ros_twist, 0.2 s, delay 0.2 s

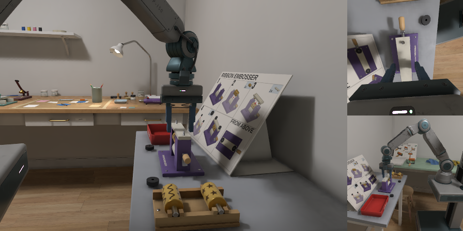R 583 61 109, 0 -1 -100, -98 22 0, 52. Camera 339 -537 274, 34 92 -20, 94 -35 3

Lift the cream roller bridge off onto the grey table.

twist: {linear: {x: -0.001, y: 0.003, z: -0.006}, angular: {x: 0.00, y: 0.00, z: 0.00}}
gripper: {position: 0.044}
